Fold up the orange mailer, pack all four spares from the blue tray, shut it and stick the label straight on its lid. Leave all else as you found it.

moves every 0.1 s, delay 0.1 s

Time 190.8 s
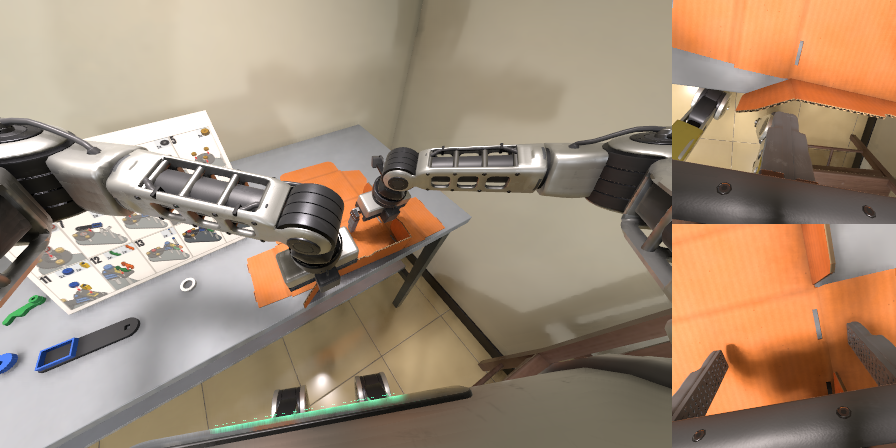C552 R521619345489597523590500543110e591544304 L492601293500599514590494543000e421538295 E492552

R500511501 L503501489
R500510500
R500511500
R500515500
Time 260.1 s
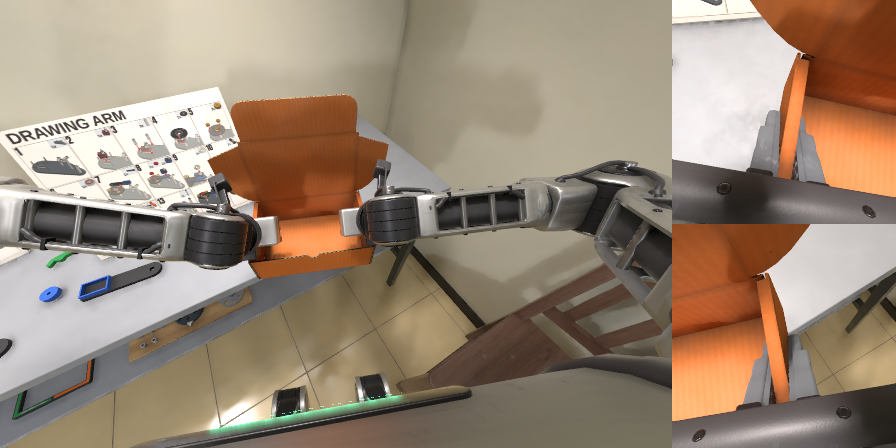C552 R511600331490577563599500515009e588554302 L457599323490576564599500515009e394536281 E492552

B487500500
B498500502
B502500506
B501500512
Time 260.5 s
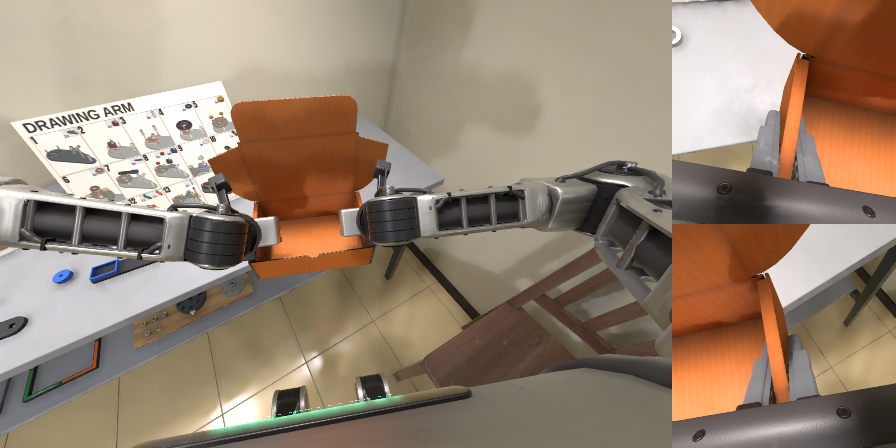C552 R511600331490577563599500515009e588554302 L457599323490576564599500515009e394536281 E492552

B500500518
B499500524
R499500500 B499500529
L500500499 B500500534
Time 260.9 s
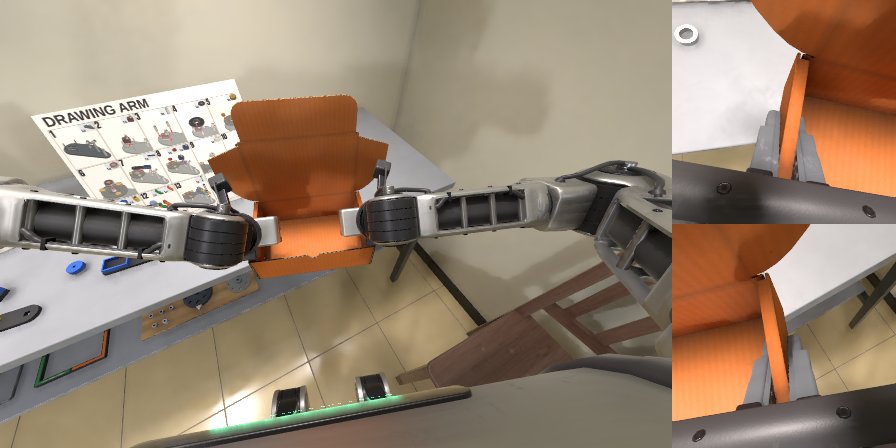C552 R511600331490577563599500515009e588554302 L457599323490577564599500515009e394536280 E492552

B500500539
B500500544
L500500500 B499500549
R499499500 B500500554
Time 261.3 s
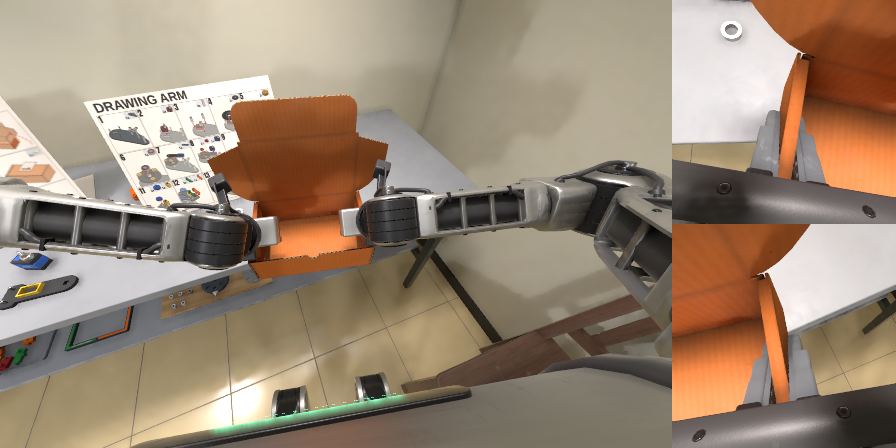C552 R511600331491577563599500515009e588554302 L457599323490577564599500515009e394536280 E492552

B500500558
R499500501 B500500562
B500500566
R499500500 L500500499 B500500570
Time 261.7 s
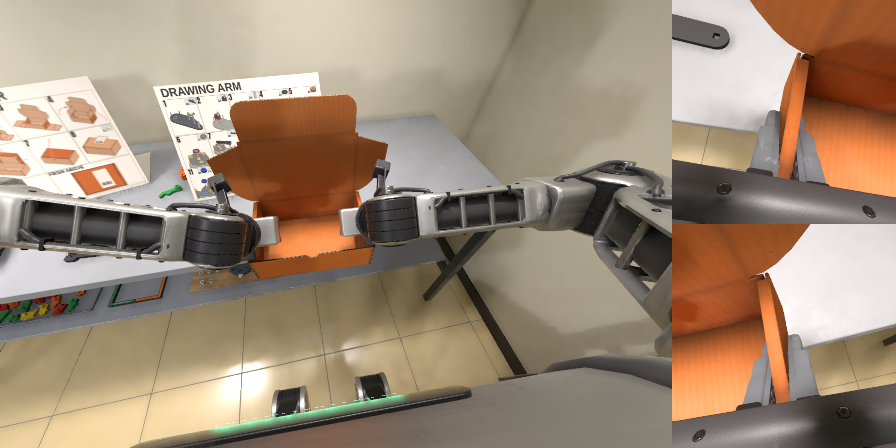C552 R511600331491577563599500515009e588554302 L456599323490577564599500515009e394536280 E492552

R499500500 B500500573
B500500576
B500500579
B500500581
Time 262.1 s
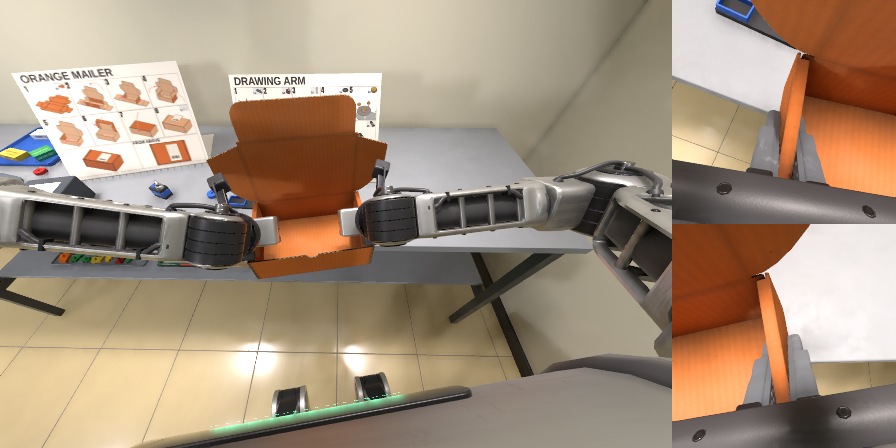C552 R511600331490577563599500515009e588554302 L456599323490576564599500516009e393536280 E492552

B500500583
B500500585
B500500586
B500500587
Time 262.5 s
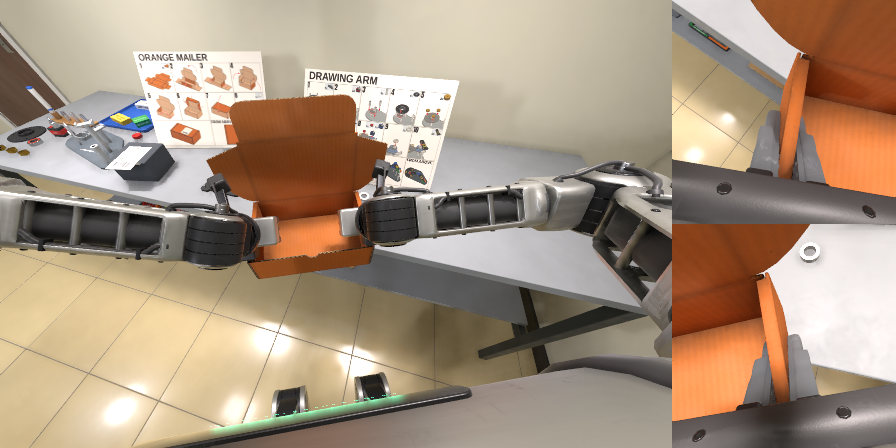C552 R511600331490577563599500515009e588554302 L456599323490577564599500516009e393536280 E492552

B500500587
B500500588
B500500587
B500500587
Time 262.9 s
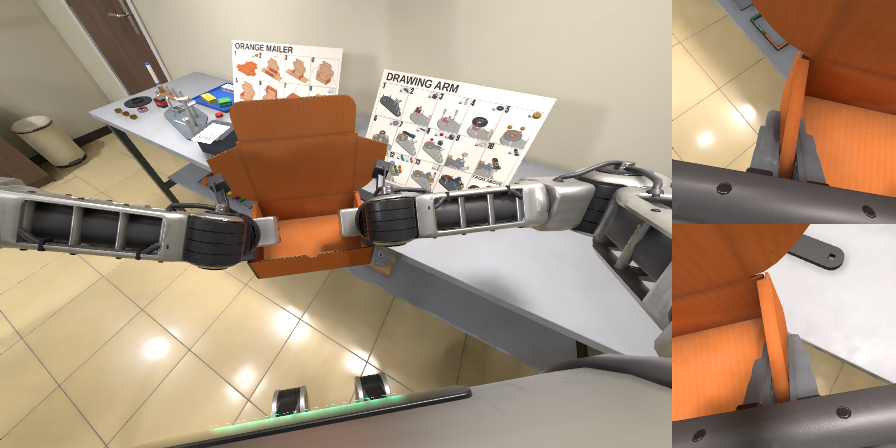C552 R511600331491577563599500515009e588554302 L456599323490577564599500516009e393536280 E492552

B500500586
B500500585
B500500583
B500500581
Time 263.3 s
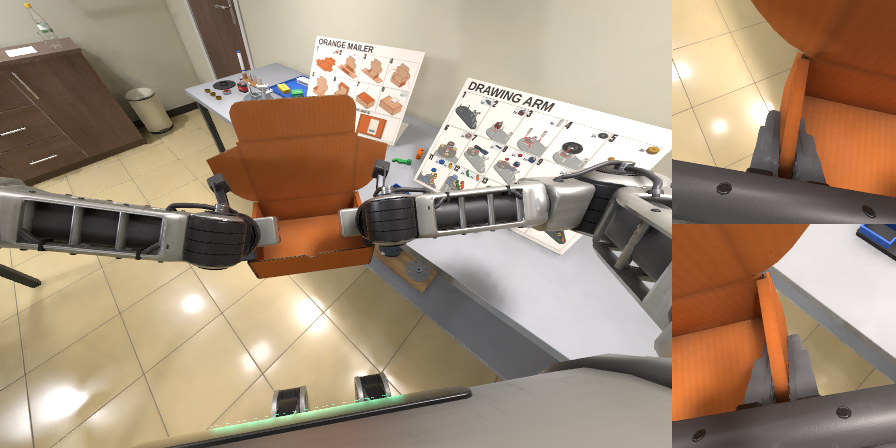C552 R511600331491577563599500515009e588554302 L456599323490577564599500516009e393536280 E492552

B500500579
B500500577
B500500574
B500500570
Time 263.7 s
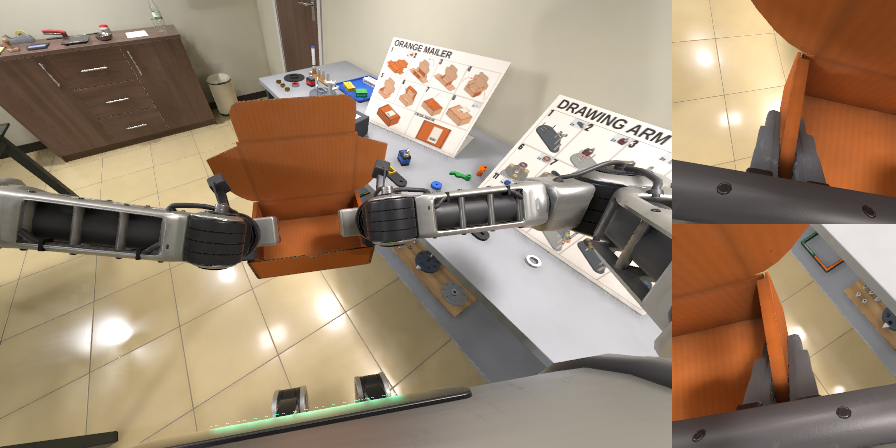C552 R511600331491577563599500515009e588554302 L456599323490577564599500516009e393536280 E492552

B500500566
B500500563
B500500559
B500500554
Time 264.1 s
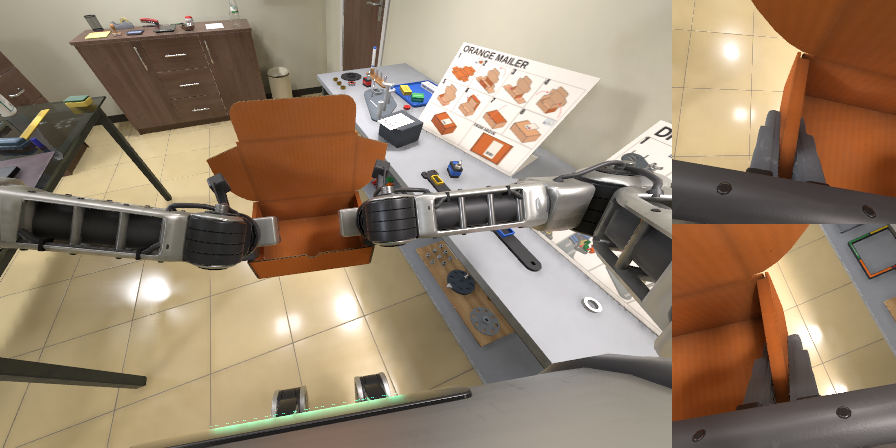C552 R511600331491577563599500515009e588554302 L456599323490576564599500516009e393536280 E492552

B500500550
B500500545
B500500540
B500500535
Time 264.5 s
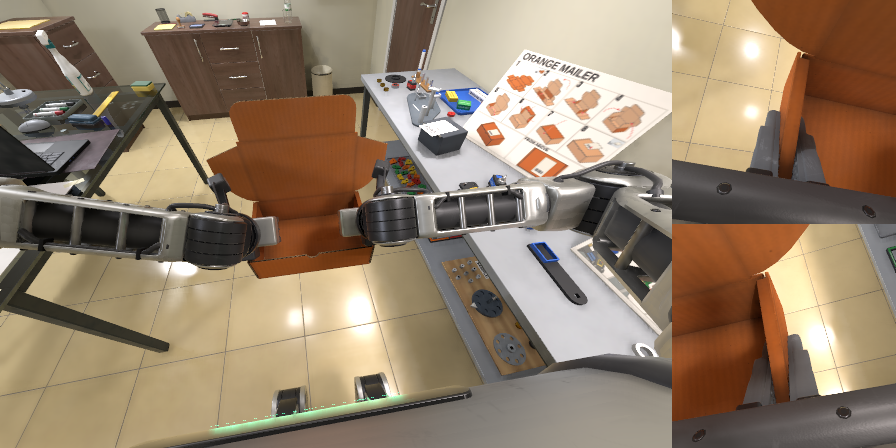C552 R511600331491577563599500515009e588554302 L456599323490576564599500516009e393536280 E492552

L502500500 B500500530
R501500500 B500500524
B500500519
B500500513
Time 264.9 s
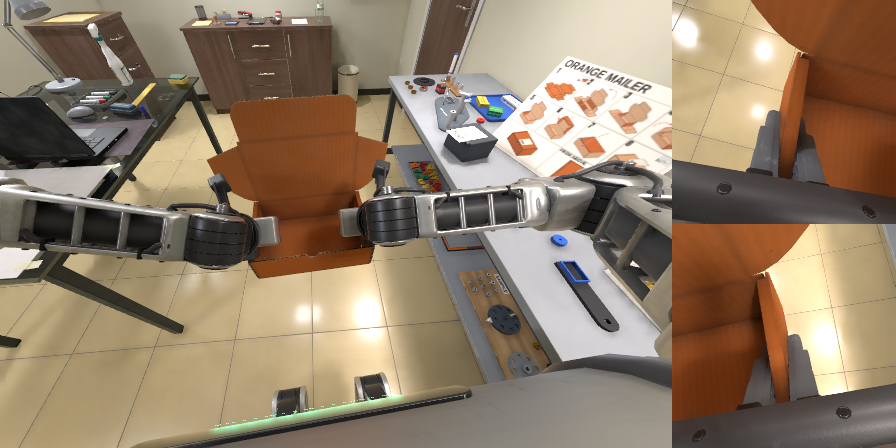C552 R511600331491577563599500515009e588554302 L457599323490576564599500515009e394536280 E492552

B500500507
hold
hold
R500500500500500500500 L500500500500500500500
B505500500
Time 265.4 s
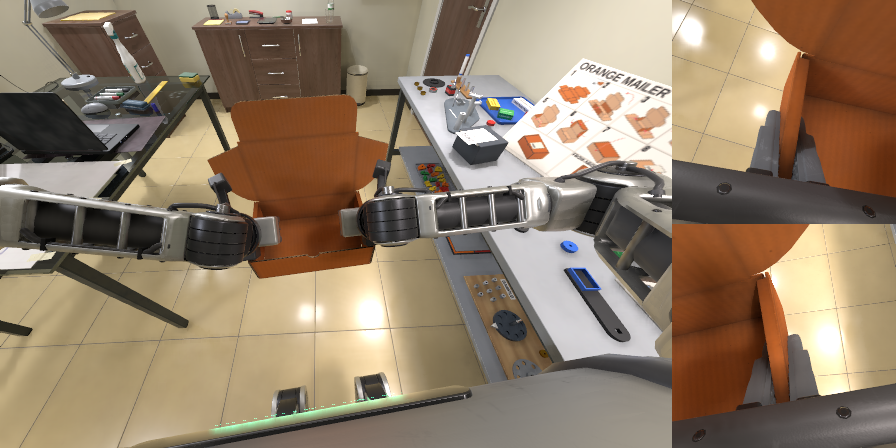C552 R511600331491577563599500515009e588554302 L457599323490576564599500515009e394536280 E492552

B514500499
B527500497
B538500495
B548500493
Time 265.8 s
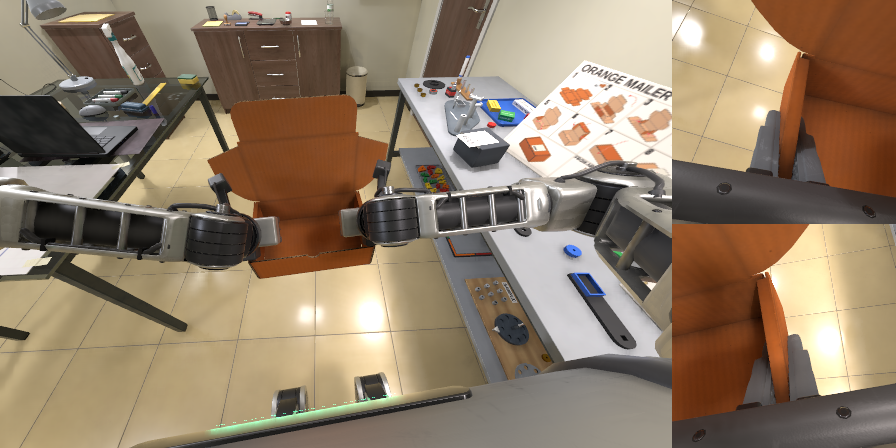C552 R511600331490577563599500515009e588554302 L457599323490576564599500515009e394536281 E492552

B556499492
B562499492
B565500492
B566500491
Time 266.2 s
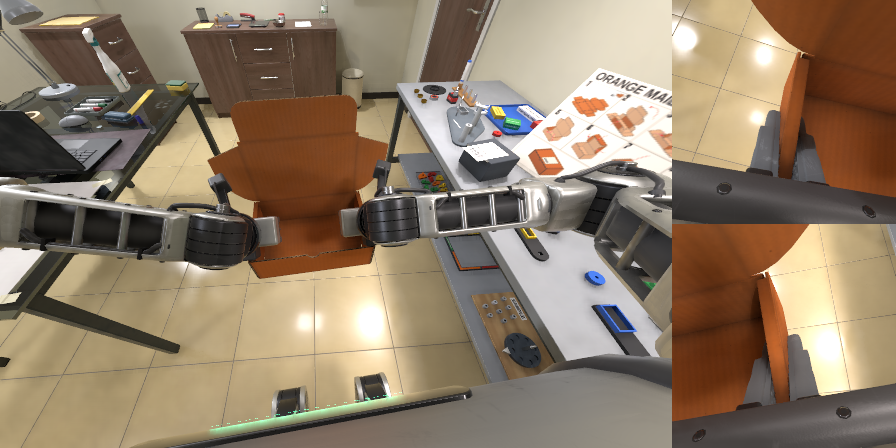C552 R511600331490577563599500515009e588554302 L457599323490576564599500515009e394536280 E492552

B565499491
B561499492
B555500493
B547500493
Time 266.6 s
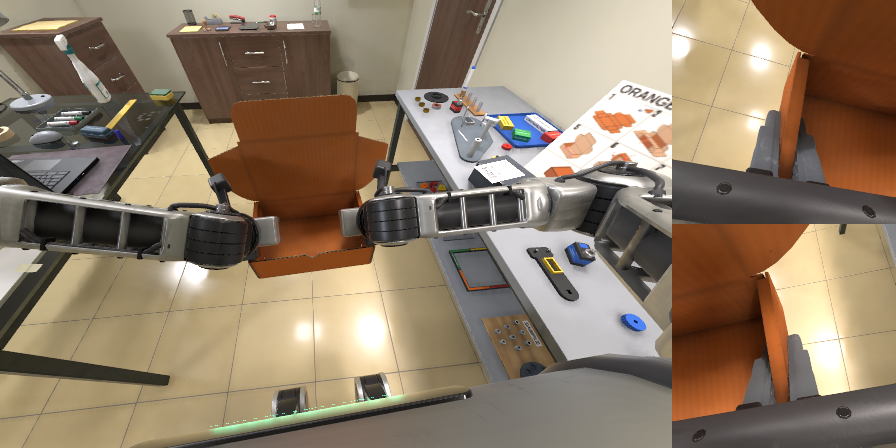C552 R511600331490577563599500515009e588554301 L457600323490577564599500515009e394536280 E492552

B538500495
B527500496
B515500498
hold
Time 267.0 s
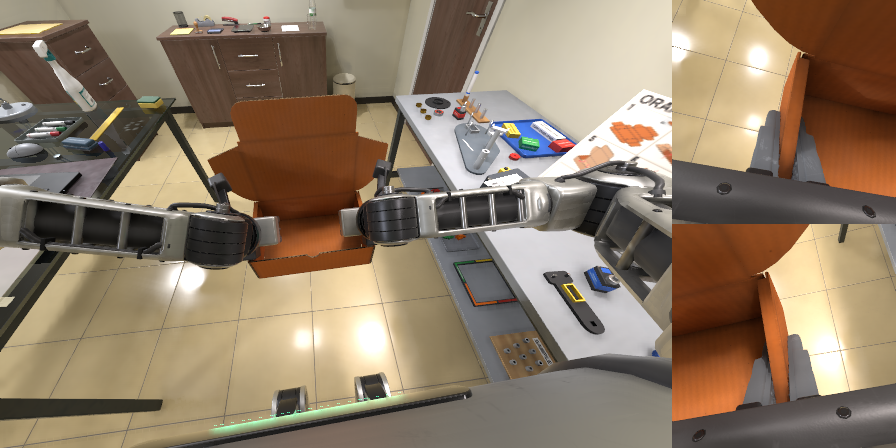C552 R511600331490577563599500515009e588554301 L457600323490577563599500515009e394536280 E492552

hold
hold
hold
hold
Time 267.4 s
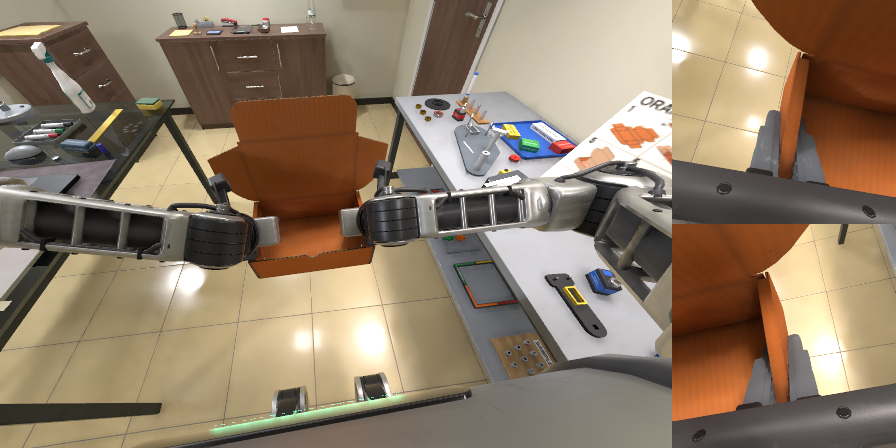C552 R511600331490577563599500515009e588554302 L457599323490576564599500515009e394536280 E492552

hold
hold
B504500500
B511500500
B520500500
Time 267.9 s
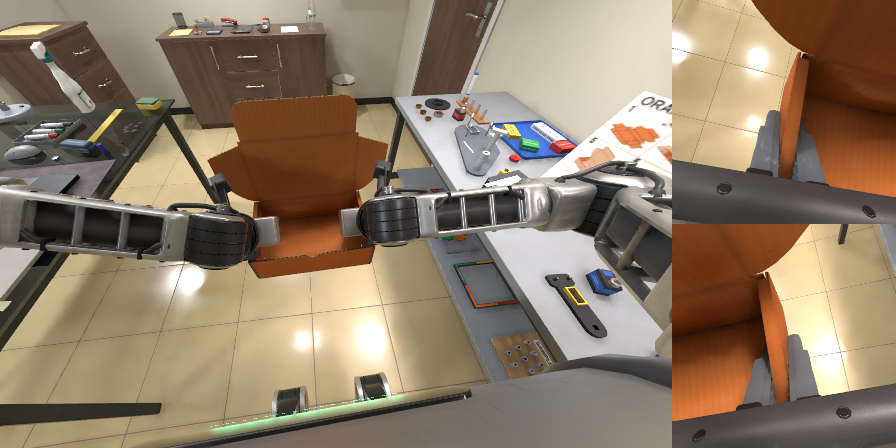C552 R511600331490577563599500515009e588554302 L457599323490576564599500515009e394536280 E492552

B529500500
B537500500
B545500500
B551500499
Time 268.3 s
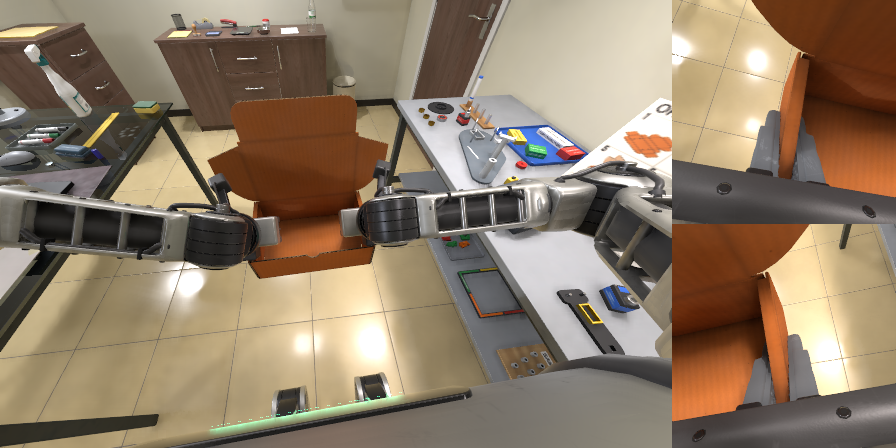C552 R511600331490577563599500515009e588554302 L457599323490576564599500515009e394536280 E492552

B557500499
B562500500
B566500500
B569500500
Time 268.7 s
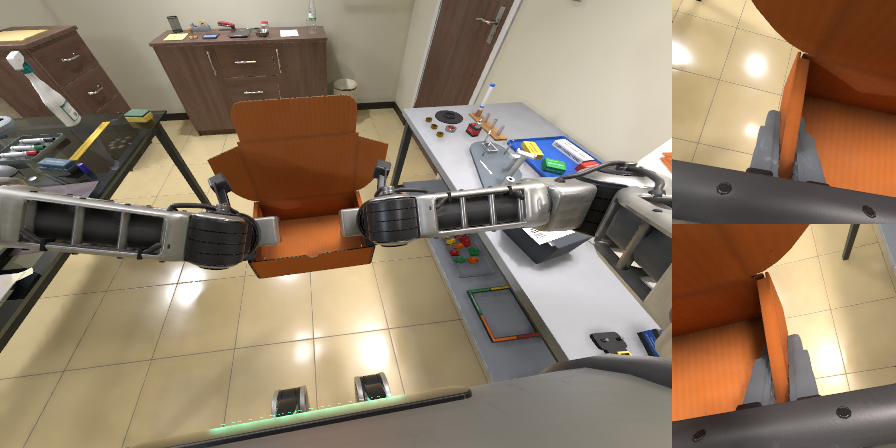C552 R511600331490577563599500515009e588554302 L457599323490576564599500515009e394536280 E492552

B570500499
B571500500
B571500500
B570500500
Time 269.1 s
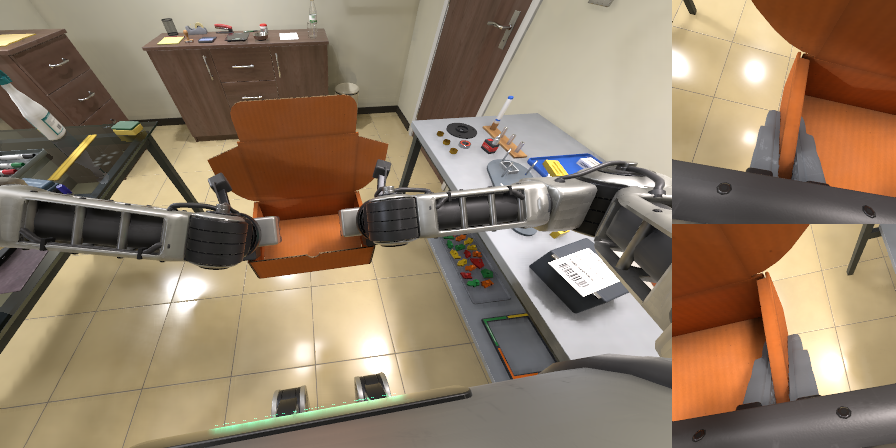C552 R511600331490577563599500515009e588554302 L457599323490577564599500515009e394536280 E492552

B567500499
B564500499
B559500500
B553500500
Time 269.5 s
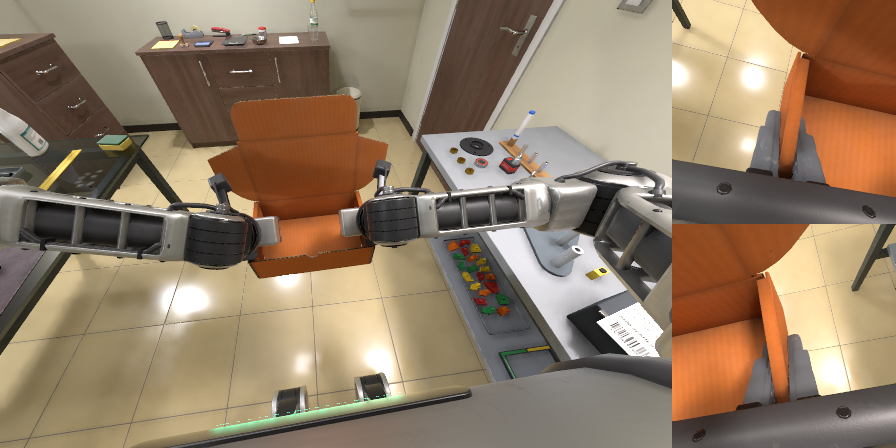C552 R511600331490577563599500515009e588554302 L457600323490577564599500515009e394536280 E492552

B547500500
B540500500
B532500500
B524500500
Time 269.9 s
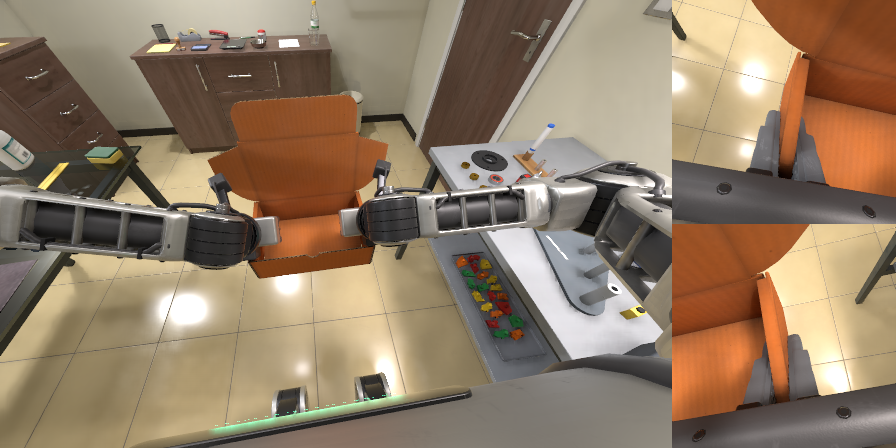C552 R511600331490577563599500515009e588554301 L457600323490577564599500515009e394536280 E492552

B515500500
B507500499
B504500495
B507500488
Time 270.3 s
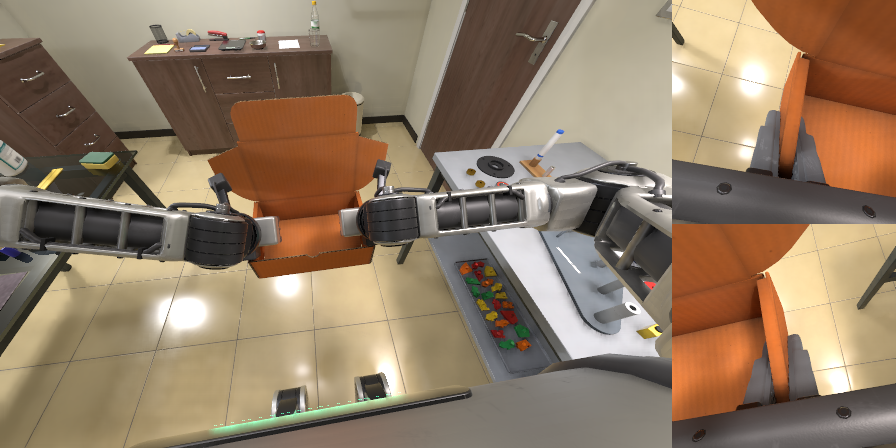C552 R511600331490577563599500515009e588554301 L457600323490577564599500515009e394536280 E492552

B513500478
B519499469
L501500501 B524499459
R501500500 B529499451
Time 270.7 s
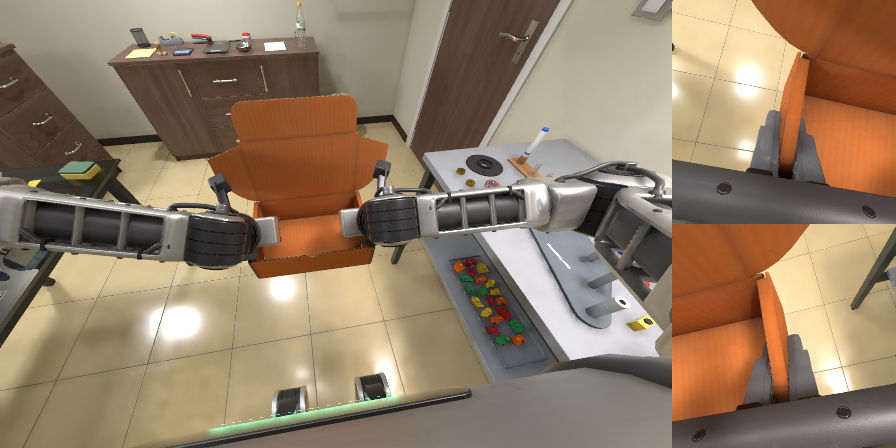C552 R511600331490577563599500515009e588554302 L457599323490576564599500515009e394536280 E492552

B533498443
B537498437
B541498431
R501500500 B544497426
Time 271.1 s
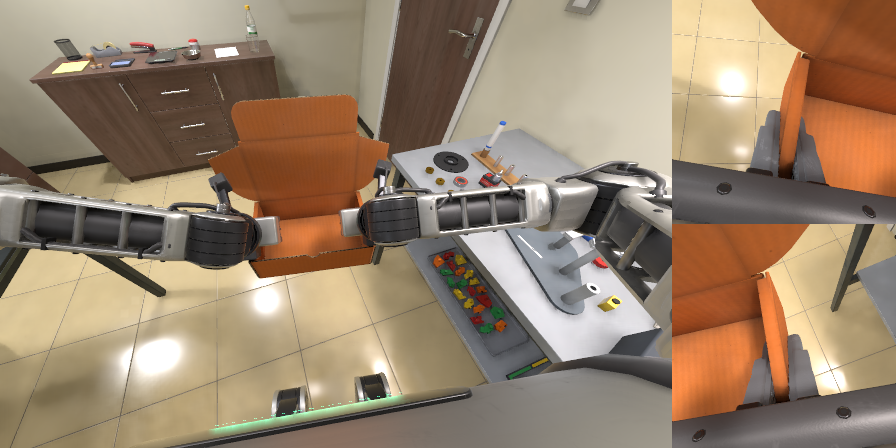C552 R511600331491577563599500515009e588554302 L457599323490576564599500515009e394536280 E492552

B546496422
L501500500 B547496420
L501500500 B548497418
B548497417
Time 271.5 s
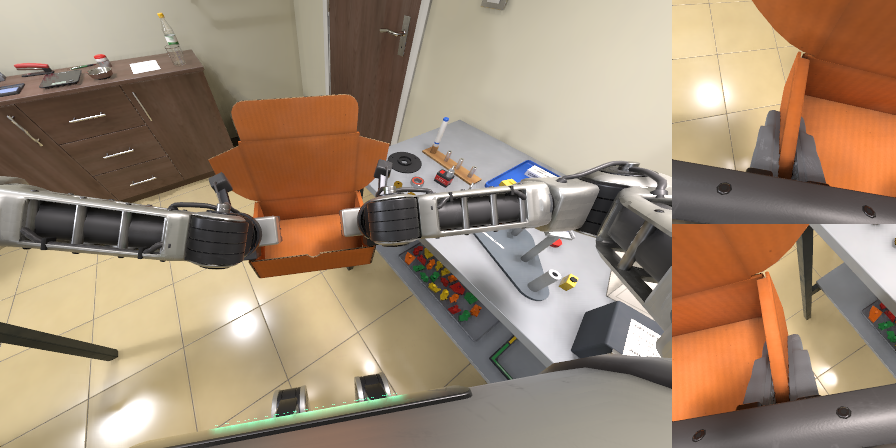C552 R511600331490577563599500515009e589554302 L457599323490577564599500515009e394536280 E492552

B547496418
B546496420
B545497423
B543497427
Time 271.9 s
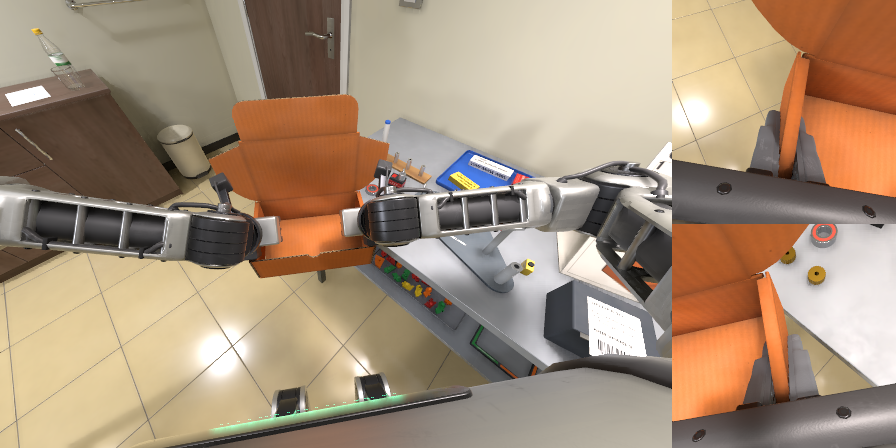C552 R512600331490577563599500515009e589554301 L457599323490577564599500515009e394536280 E492552

B540497432
B536498439
B531499446
B527499453
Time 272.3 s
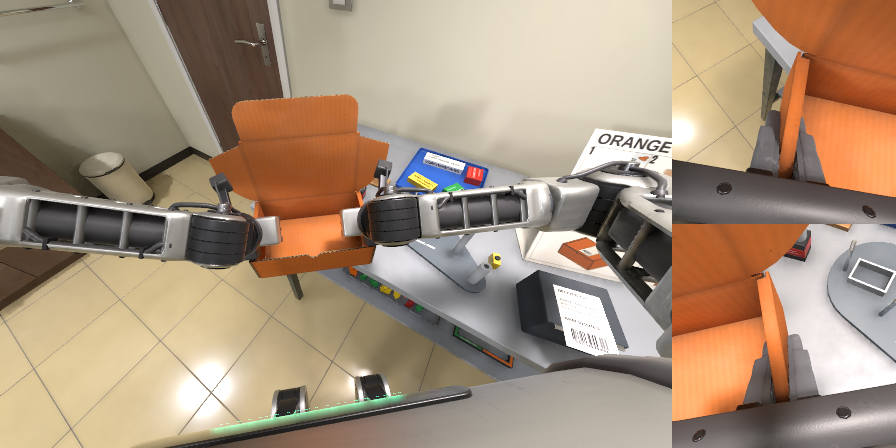C552 R511600331490577563599500515009e589554301 L457600323490577564599500515009e394536280 E492552

R499500499 L499500499 B522499461
B517499471
B512500481
R499499500 B506500490
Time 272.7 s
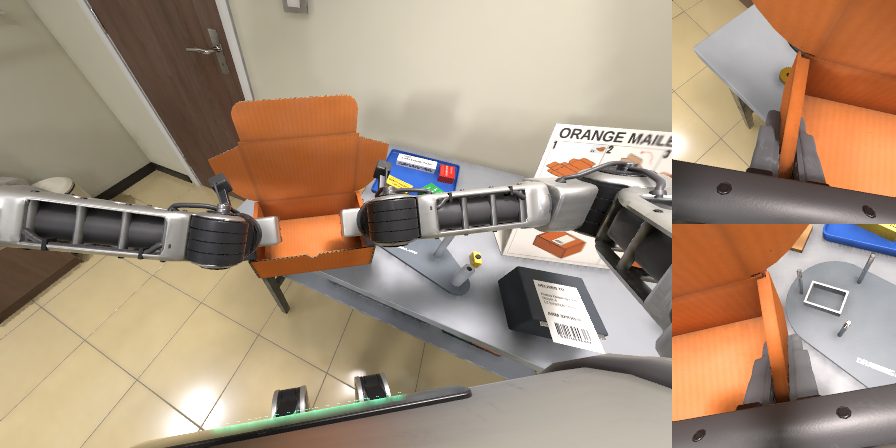C552 R511600331490577563599500515009e588554301 L457600323490577564599500515009e394536280 E492552

L499499499
hold
hold
hold
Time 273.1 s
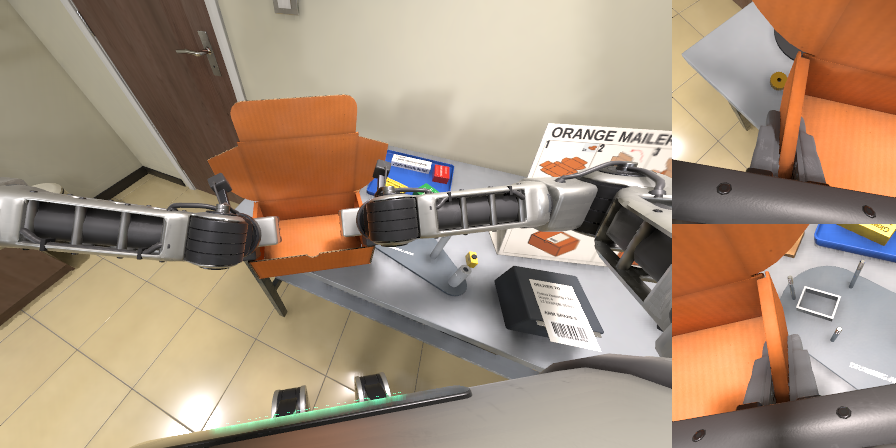C552 R511600331490577563599500515009e588554302 L457599323490576564599500516009e394536280 E492552

hold
L500500500
R500500500
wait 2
R504499497500504500500 L504500504500504500500
R509499494501509500500 L508500508500508500500
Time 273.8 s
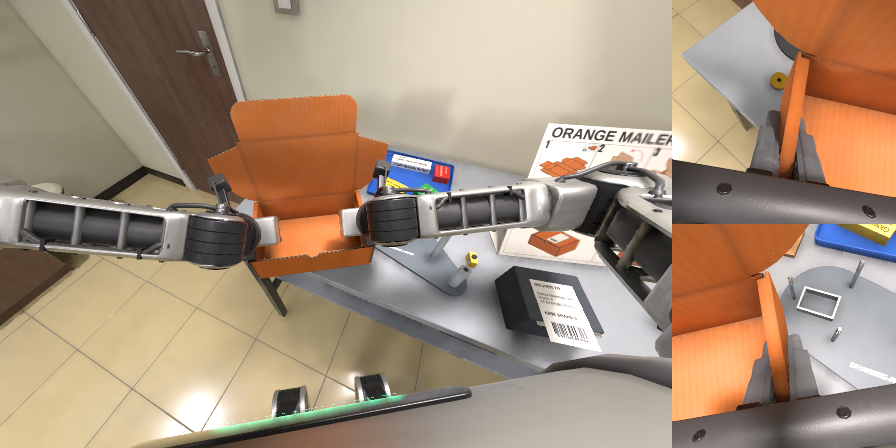C552 R511600331490577563599500515009e588554302 L457599323490576564599500515009e394536280 E492552

R512499490501511500500 L511500509500511500500
R514500486501513500500 L514501508500513500500
R516501483501514500500 L517502509500514500500
R518502482500515500500 L520503509499515500500
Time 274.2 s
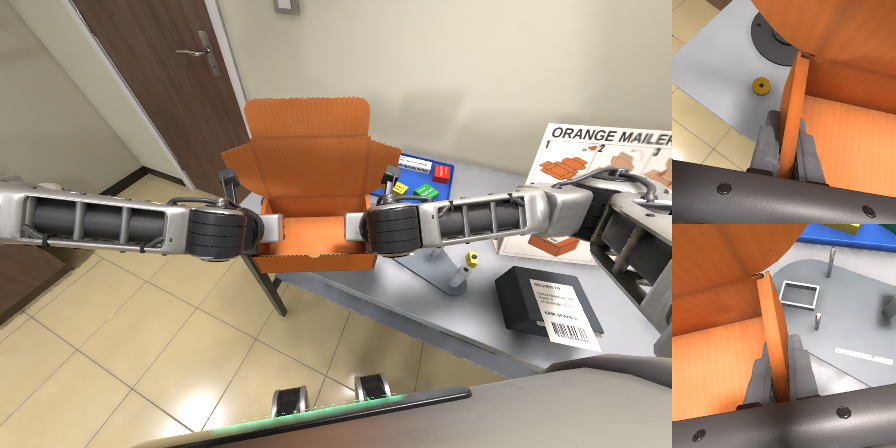C552 R516600327500577564600500501009e587557301 L461600327500576565600500501009e393535280 E492552

R518503480500516500500 L522503509499516500500e507495506
R517504479501517500500e493509499 L524504510500517500500e508495507
R515506477500518500500e489495509 L525506509500518500500e510497508
R514508477500518500500e482471524 L527508509500518500500
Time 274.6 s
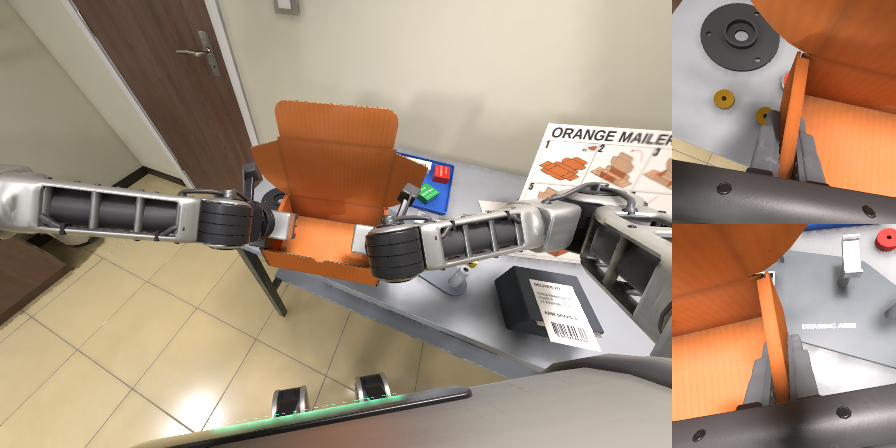C552 R523601318515577562597500477009e586562300 L470601331515576563597500477009e396534282 E492552

R514509478500518500500e476461528 L528509509500518500500
R514509478500518500500e474468522 L530509508499518500500
R513511478500518500500e476480515 L530510507499518500500
R511512480500516500500e479489510 L528512506500516500500
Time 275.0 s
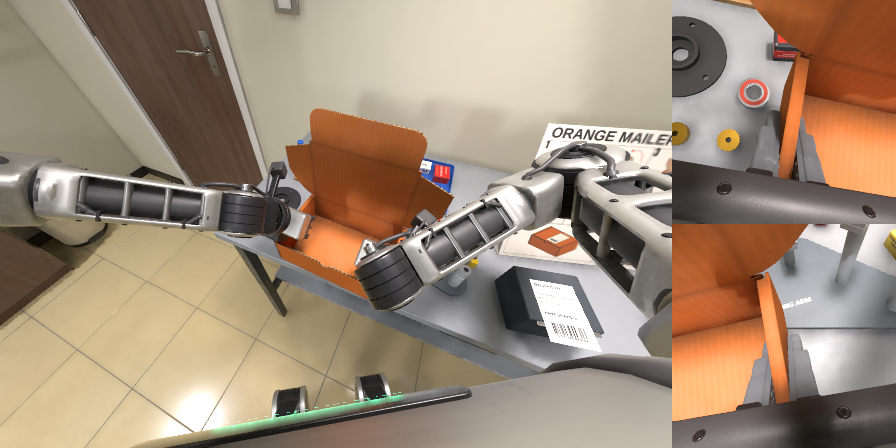C552 R530605308531577556588500452009e577550309 L482605335531576557588500452009e401533286 E492552

R507513487501512500500e486501504 L520514503500511500500
R504513492500507500500e493507500 L511514501500506500500
R502513497 L504513500
R500513499 L501513500500501501500
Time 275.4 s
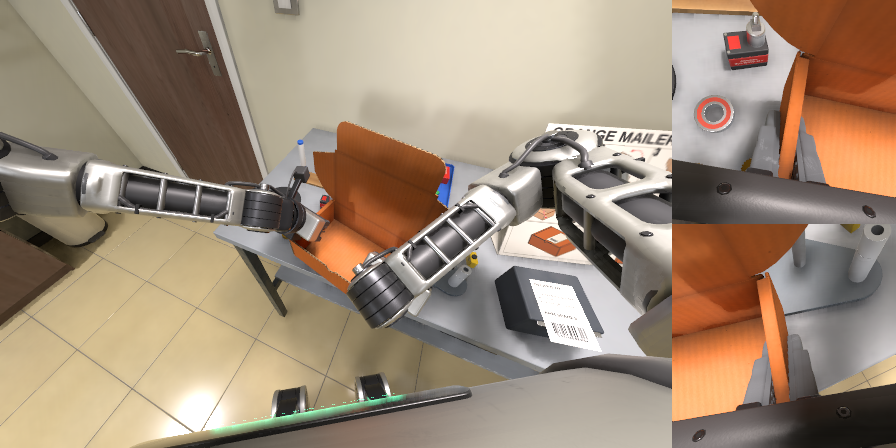C552 R533610302540577550578500437009e571549311 L490610337541576550578500437009e407535290 E492552

R500512500 L500512500
R500511500 L500511500
R500509500 L499509499
R500508500 L499508500
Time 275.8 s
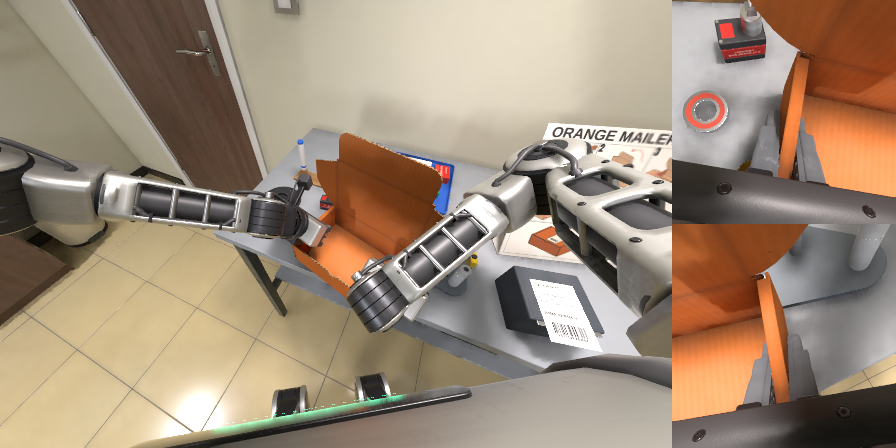C552 R533615302540577549577500437009e570551310 L491615337541576550578500437009e408539290 E492552

R500506501 L500507500
R500505500500500500511 L500505500500500500511
R500503501 L500504500
hold
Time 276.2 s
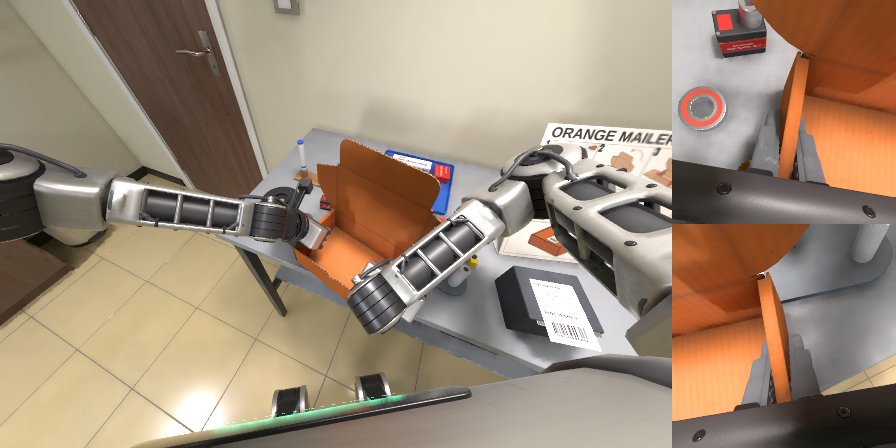C552 R533618302540577549578500437021e570553310 L491618337540577550578500437017e409540290 E492552

hold
hold
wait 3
R499490498494500504500 L490484489
R497478496488500510500e525477499 L480466480500500500500e475473487
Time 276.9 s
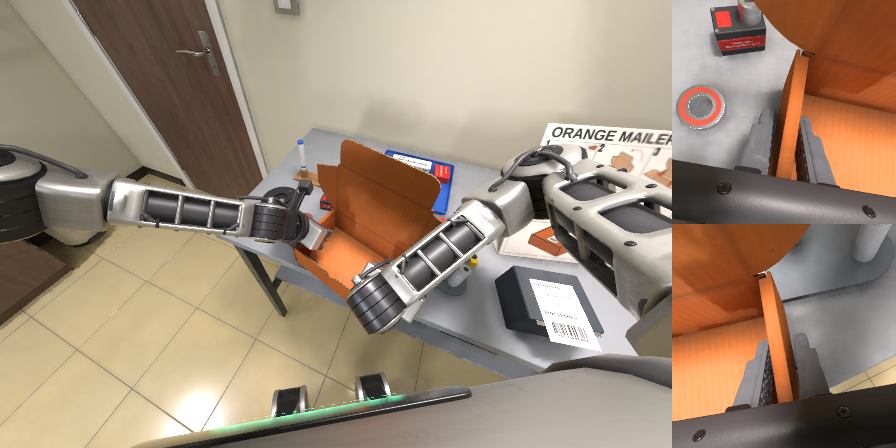C552 R533618302539578549578500437020e570553310 L491618336540577550577500437020e409541290 E492552

R496472495486500512500e533471497 L470459484498500502500
R496471494485500512514 L463466494495500504503
R494469496484500511500 L456474507492500507500
R494465495483499509533 L448479520491498509500e488461485
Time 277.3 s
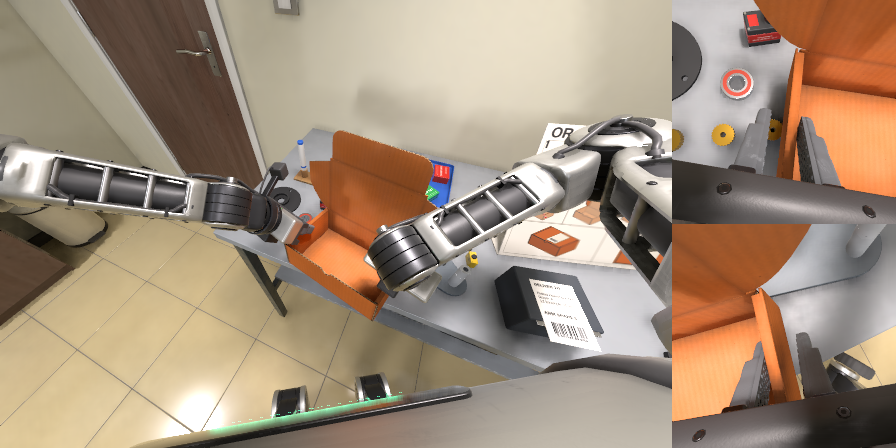C552 R531606300524592531578501437037e582543308 L478603330538581545577499436025e398526285 E492552

R496459494483498503500 L441482527490497511497e484481483
R500452493483496497500 L440485526491498512500e485491485
R515449487483494494500 L447493523495497511500
R500500500500500500500 L500500500500500500500
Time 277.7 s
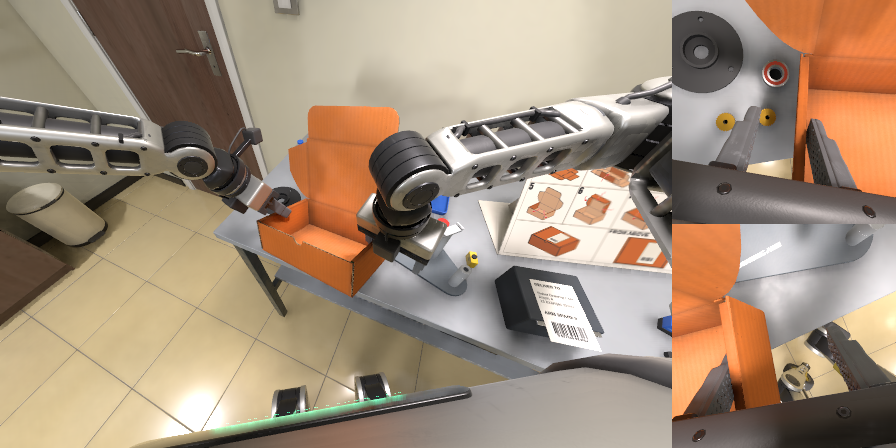C552 R525588301517598510581492442083e586532308 L465593335535589531575493435049e394516279 E492552

R497512502504501501500 L504502499502500501487
hold
R503494499500500501500
hold
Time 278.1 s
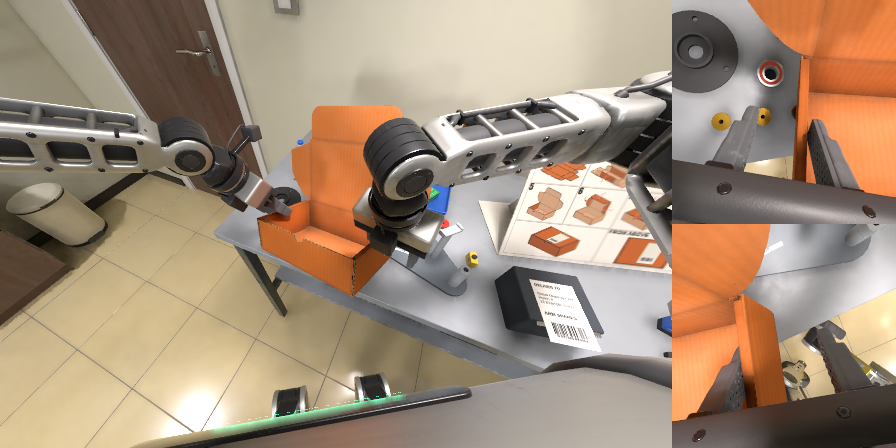C552 R524588302517598510581492442060e585531309 L467593334538588530575490434046e393516278 E492552

hold
L492502504
hold
R505502497501500499496 L493502504502499502496
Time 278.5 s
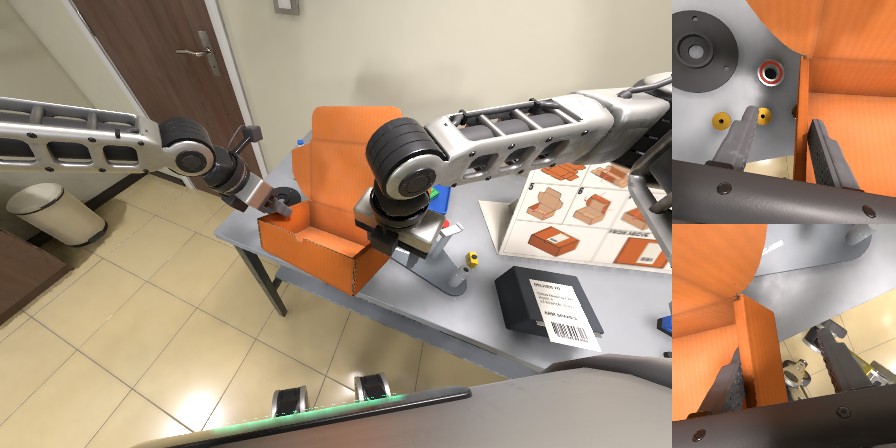C552 R524588302516598510581493442060e586531308 L467593334537588530575491434046e393516279 E492552

R507504497502500498500 L496504505503499502500e502496501
R509507496503499498500 L498506505505500503500
R511510495504499498500 L499506505506500503500
R513511495505500497507 L500507505507500502507
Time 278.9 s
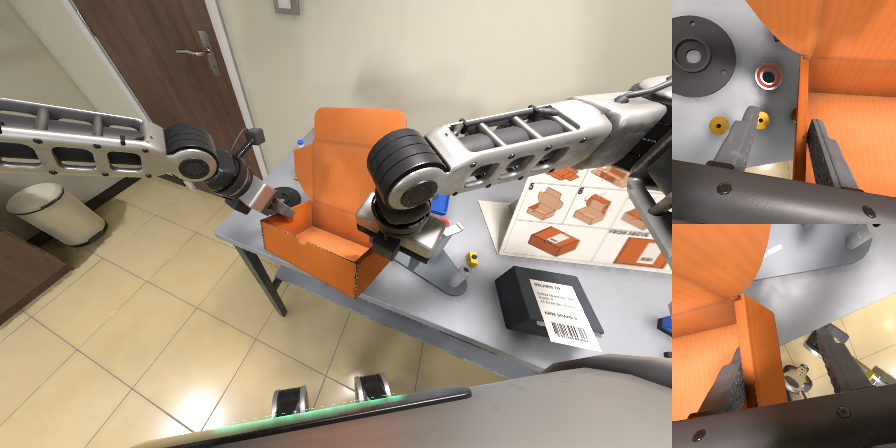C552 R525590301518597514581494442059e586532308 L469594334538587533574493433045e394516279 E492552

R514512495505500497500 L501508505508500502500
R514513495506500497500 L502509505509500503500
R515515494506500496500 L503509505509499503500
R515515494506500496500 L504509505510499502500
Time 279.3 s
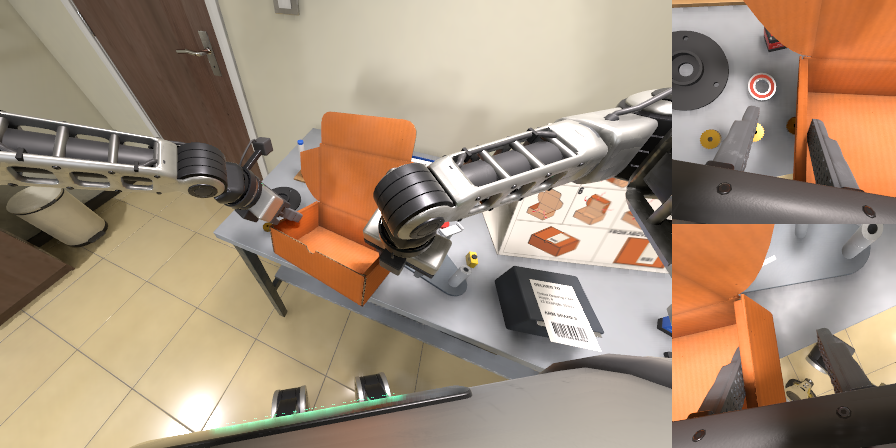C552 R529595300521595522581496441059e586534308 L473597334539583541573499432045e395518281 E492552

R515516495506500496500 L504509505510500502500
R516516495507500496500e502508498 L504509505510500502500e501518501
R516516494507500496500e502508499 L504510504510499501500e501519502
R515516494506500497500e500510497 L503510505510499501500e500521500
